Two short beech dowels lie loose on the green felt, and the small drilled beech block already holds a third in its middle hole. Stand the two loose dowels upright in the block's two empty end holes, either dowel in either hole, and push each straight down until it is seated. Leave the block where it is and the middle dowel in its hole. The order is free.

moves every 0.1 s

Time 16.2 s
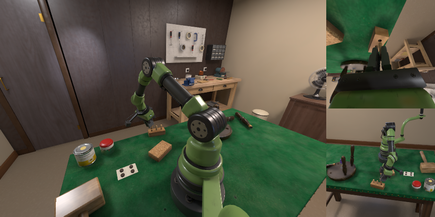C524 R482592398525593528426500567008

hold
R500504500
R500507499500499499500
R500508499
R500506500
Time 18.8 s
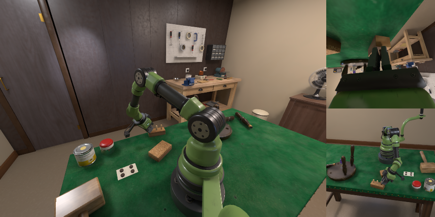C524 R482600397536584540425500567008

hold
R500501500500500500534
hold
R500501500
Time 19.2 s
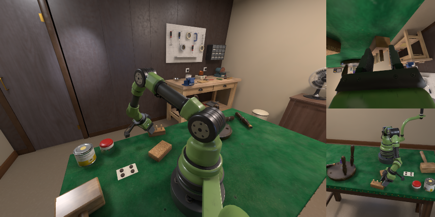C524 R482600397536584540425500567042

hold
R499497499
R498492498
R496480496
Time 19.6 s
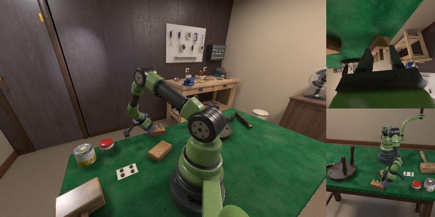C524 R481599397536584540425500567042

R494466493
R492455490
R490448489
R491451489
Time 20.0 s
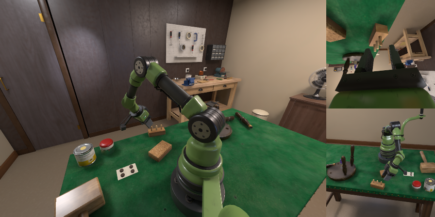C524 R479586394536584540425500566042

R492459491499500500500
R495472494
hold
R499493499
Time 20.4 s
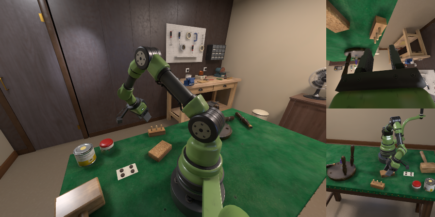C524 R477577392536585539425501566042

hold
hold
R500500500
hold
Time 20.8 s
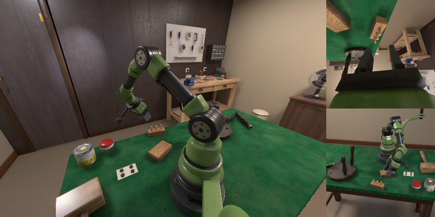C524 R477576392536585539425501566042

hold
hold
hold
hold
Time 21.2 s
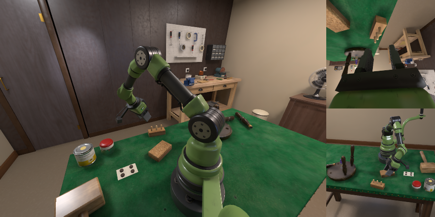C524 R477576392536585539425501566042

done
